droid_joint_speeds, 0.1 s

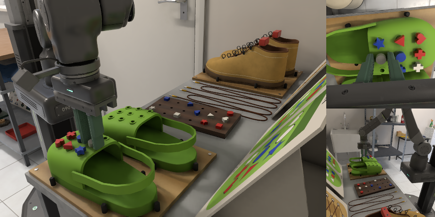R joints 13 41 88 0 51 -112, 527 -174 97, 0 0 -100, -99 -15 0, 23. Torso joints 418. Camera 926 -365 365, -65 61 -45, 70 72 -4

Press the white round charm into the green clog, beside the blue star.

[0.00, 0.00, 0.00, 0.00, 0.00, 0.00, 0.71, 0.000]
